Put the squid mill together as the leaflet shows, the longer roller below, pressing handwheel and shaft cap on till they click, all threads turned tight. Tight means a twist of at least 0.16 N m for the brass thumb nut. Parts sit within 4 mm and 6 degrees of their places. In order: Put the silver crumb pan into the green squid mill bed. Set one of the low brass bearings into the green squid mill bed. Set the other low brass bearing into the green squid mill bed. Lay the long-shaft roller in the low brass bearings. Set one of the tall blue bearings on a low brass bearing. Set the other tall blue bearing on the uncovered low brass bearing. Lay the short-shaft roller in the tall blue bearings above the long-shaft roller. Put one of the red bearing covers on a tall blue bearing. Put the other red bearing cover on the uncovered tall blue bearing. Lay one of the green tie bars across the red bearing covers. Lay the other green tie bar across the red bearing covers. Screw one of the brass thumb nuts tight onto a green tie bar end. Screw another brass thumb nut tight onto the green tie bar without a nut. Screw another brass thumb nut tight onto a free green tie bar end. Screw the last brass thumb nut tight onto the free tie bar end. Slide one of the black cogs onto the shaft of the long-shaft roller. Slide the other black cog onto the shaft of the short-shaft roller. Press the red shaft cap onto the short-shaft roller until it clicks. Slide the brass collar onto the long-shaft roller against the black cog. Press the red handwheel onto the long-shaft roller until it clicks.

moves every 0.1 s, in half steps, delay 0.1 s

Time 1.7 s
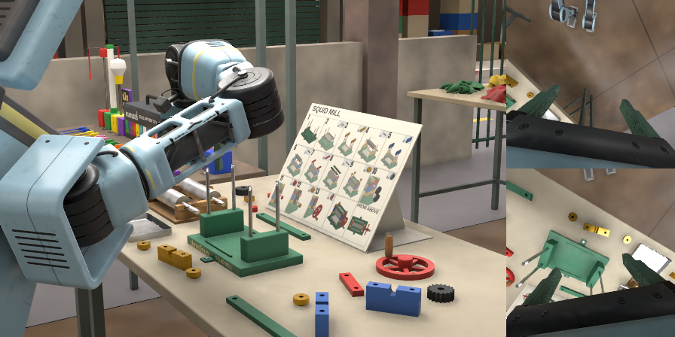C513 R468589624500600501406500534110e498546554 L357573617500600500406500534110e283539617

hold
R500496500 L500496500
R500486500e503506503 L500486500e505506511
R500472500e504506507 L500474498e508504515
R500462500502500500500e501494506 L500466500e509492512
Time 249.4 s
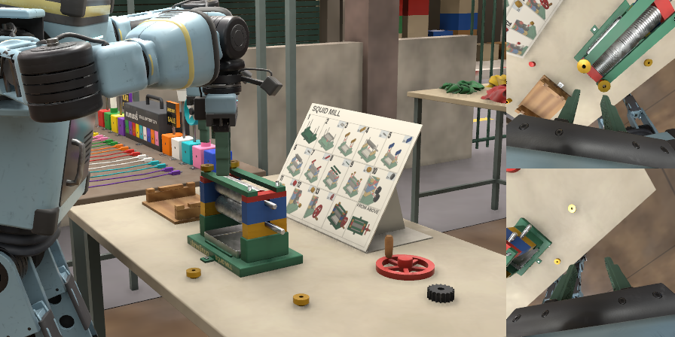C513 R486575552500600499502499400050e437529494 L475580658501600499455499411038e468517732

R478558553500462500500 L522464600502466500500
R476560553500462500500 L523470601502466500500
R478558555500462500500 L523472603500466500500
R478556555502462500500 L523476603500466502500e433500562
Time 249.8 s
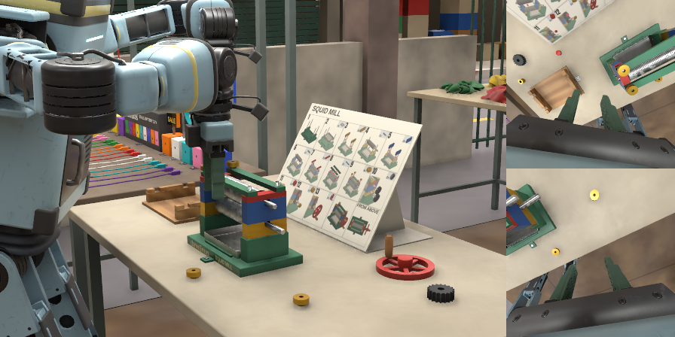C513 R482588564500600499531499405050e442534497 L480572680501600499479500402038e454514750

R478558553502462500500 L521478604500466502500e435500553
R478558553500462500500e532526529 L523476601502466500500e437504546
R478558555500462500500e535526535 L523478601502466500500e442508539
R480556554500462500500 L524476599500466500500e448506531
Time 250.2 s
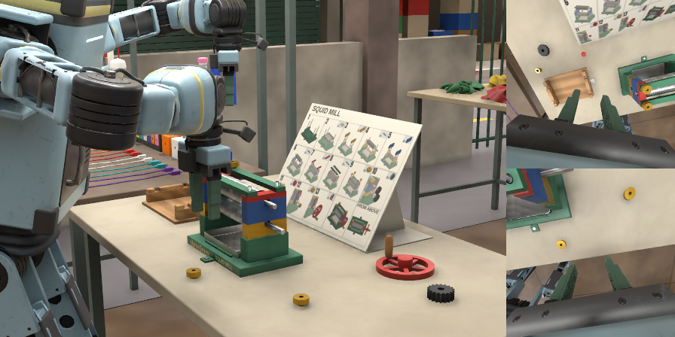C513 R477601576500600500557499418050e448541503 L485567702500600500505500400038e440515762

R478562553500462502500 L521482592500468500500e455504526
R478560553502462500500 L515484568502476500500e471504515
R478558551502462500500 L511488543502486500500
R479558550500464500500 L505494519
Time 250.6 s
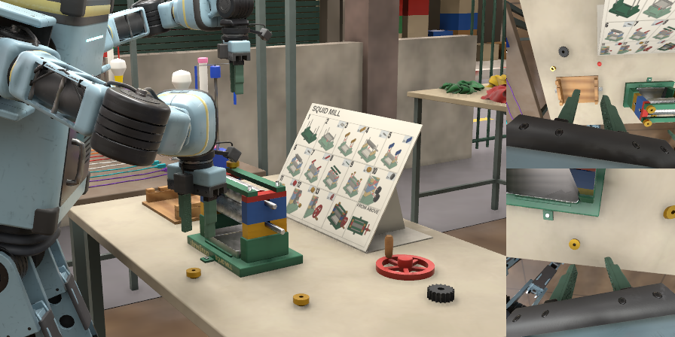C513 R472614587500600500578500438050e455548512 L489563720500600500526500403038e430516768

R480556546500466500500 L501498506500498500500
R484542535502474500500 L500500500
R491524521502484500500
R496510509
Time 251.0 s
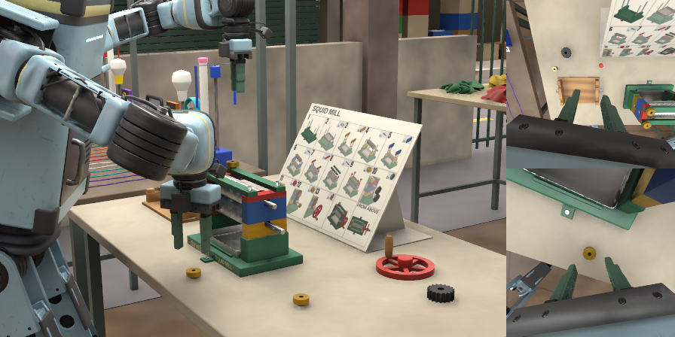C513 R469625596500600500590500457050e460555521 L489563722500600499527499404038e429517768

R499504502500498500500
R500500500
hold
hold
R502502500
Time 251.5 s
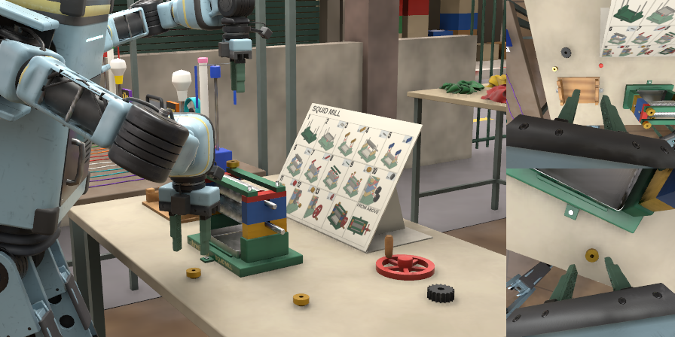C513 R468625597500600500591500459050e460556522 L489562721500600500527500404038e429517768

R502514500
R504528499
R504540499
R502548500
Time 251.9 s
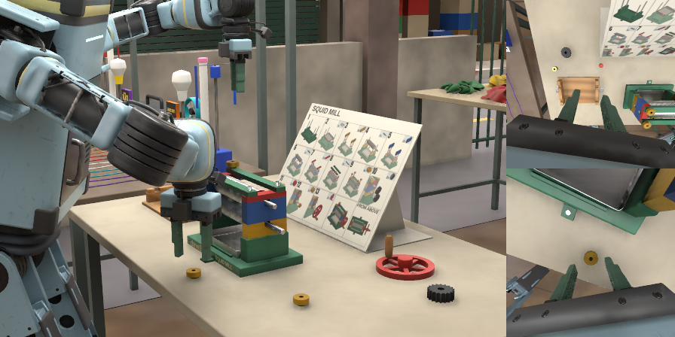C513 R469629597500600500591500458050e460557522 L489563721500600500527500404038e429517768

R500544500
R500532500
R500516502
R500506500
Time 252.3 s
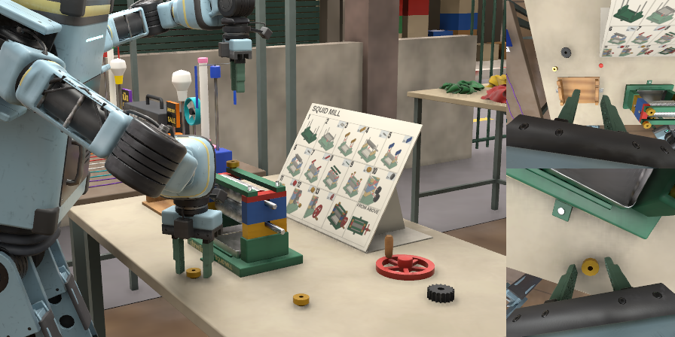C513 R469638597500600500591500458050e459562524 L489562721500600500527500404038e429517768

hold
R500500498500500500460
R500500500500500500460
R500500500500500500460
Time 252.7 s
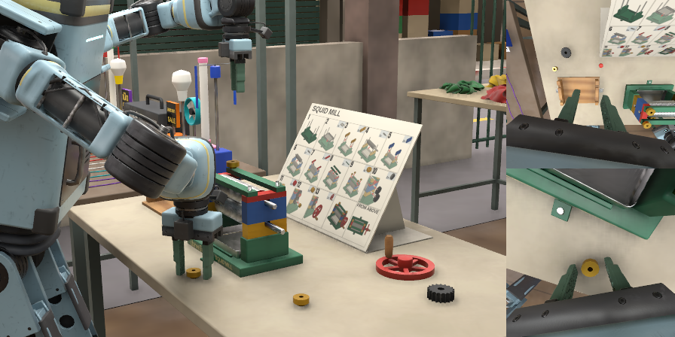C513 R469638597500600500591500458042e459562524 L489562721500600500527500404038e429517768

R500500500500500500465
hold
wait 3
R500484500500498500500
R500464502500494500500e509478496
